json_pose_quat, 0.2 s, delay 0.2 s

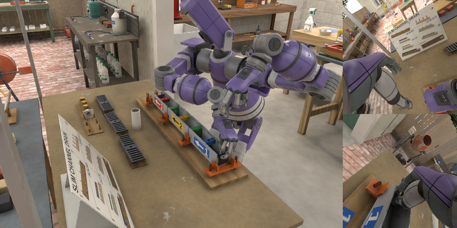R 446 282 97, 27 -5 -96, 35 94 4, 0, tips 15 41 123, 23 55 125, 6 55 124, -10 43 56. L 477 324 318, 0 0 -100, -98 17 0, 78, tips 15 0 124, 24 -93 125, 6 -93 125, -10 -40 66. Base. Camera 1193 735 728, -63 -61 -47, -69 72 0
{"right": {"position": [0.446, 0.282, 0.097], "rotation": [0.138, 0.179, 0.974, -0.002], "gripper": 0.000, "thumb": [0.015, 0.041, 0.123], "index": [0.023, 0.055, 0.125], "middle": [0.006, 0.055, 0.124], "ring": [-0.010, 0.043, 0.056]}, "left": {"position": [0.477, 0.324, 0.318], "rotation": [0.001, 0.643, -0.766, -0.002], "gripper": 0.078, "thumb": [0.015, 0.000, 0.124], "index": [0.024, -0.093, 0.125], "middle": [0.006, -0.093, 0.125], "ring": [-0.010, -0.040, 0.066]}, "base": [0.000, 0.000, 0.000]}

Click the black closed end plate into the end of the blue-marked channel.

{"right": {"position": [0.446, 0.282, 0.099], "thumb": [0.022, 0.083, 0.096], "index": [0.019, 0.032, 0.113], "middle": [0.005, 0.034, 0.112]}, "left": {"gripper": 0.079, "index": [0.024, -0.094, 0.125], "middle": [0.006, -0.094, 0.125], "ring": [-0.010, -0.041, 0.066]}}
